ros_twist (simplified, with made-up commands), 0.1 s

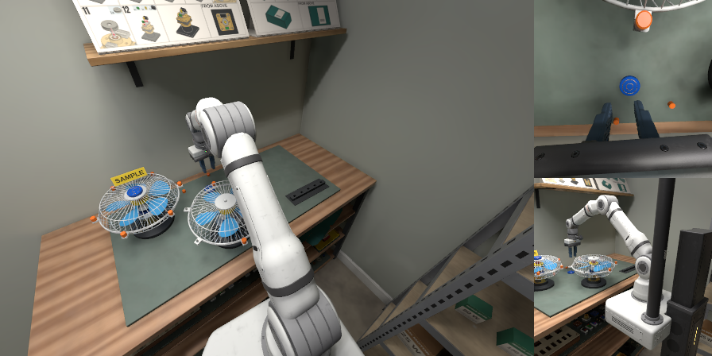R 722 15 146, 5 1 -100, -19 98 0, 30. Base. Camera -2 111 707, 66 -35 -67, -47 -88 0

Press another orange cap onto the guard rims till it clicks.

twist: {linear: {x: 0.242, y: -0.024, z: -0.110}, angular: {x: 0.05, y: -0.11, z: 0.36}}
gripper: {position: 0.030}
cmd_vel: {linear: {x: 0.000, y: 0.000}, angular: {z: 0.00}}
